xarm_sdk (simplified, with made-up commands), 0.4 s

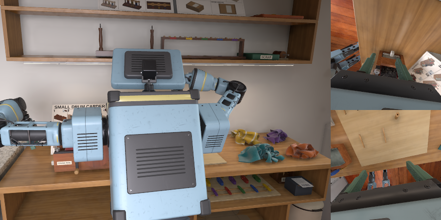R 381 -204 280, 0 0 -100, 0 -100 0, 110. L 398 514 148, 0 -32 -95, 100 -4 1, 56. Base. Camera -1011 214 654, 94 -24 -24, -24 -97 2
right.set_servo_cartesian([380.7, -204.4, 279.6, -180.0, 0.0, 0.0])
right.set_gripper_position(850)
left.set_servo_cartesian([397.5, 513.5, 147.6, 179.6, 18.4, 87.8])
left.set_gripper_position(434)
base.move(0.0, 0.0, 0.0)

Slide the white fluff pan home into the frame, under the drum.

left.set_servo_cartesian([383.1, 538.3, 181.2, 180.1, 18.4, 87.9])
left.set_gripper_position(464)
base.move(0.0, 0.1, 0.0)
